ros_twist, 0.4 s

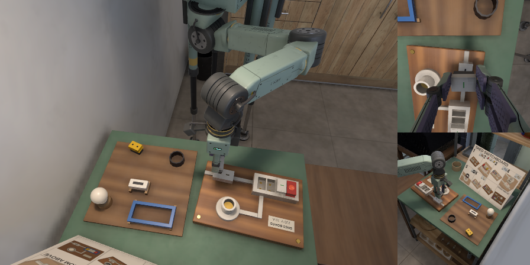R 639 252 909, 0 -1 -100, -94 -35 0, 39. Base. Camera 947 376 1476, -52 -30 -80, -49 87 -1

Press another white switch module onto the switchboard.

twist: {linear: {x: -0.072, y: 0.267, z: -0.013}, angular: {x: 0.01, y: 0.01, z: -0.14}}
gripper: {position: 0.000}
cmd_vel: {linear: {x: 0.000, y: 0.000}, angular: {z: 0.000}}
